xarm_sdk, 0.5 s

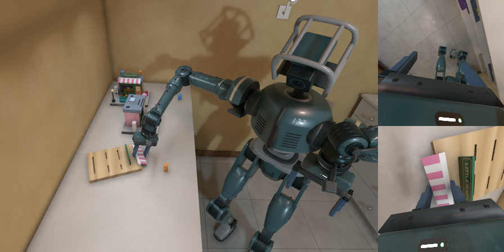R 417 -493 803, 32 -14 -94, 86 -38 35, 44. L 359 211 1110, 0 0 -100, 0 -100 0, 110. Base. Camera 898 208 1624, -61 -51 -60, -68 73 7
right.set_servo_cartesian([417.4, -493.3, 802.8, 159.7, -0.2, 66.1])
right.set_gripper_position(338)
left.set_servo_cartesian([359.5, 211.2, 1109.9, 180.0, 0.0, 0.1])
left.set_gripper_position(850)
base.move(0.0, 0.0, 0.0)

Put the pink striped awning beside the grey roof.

right.set_servo_cartesian([417.6, -493.5, 816.2, 161.6, -0.1, 66.1])
right.set_gripper_position(258)
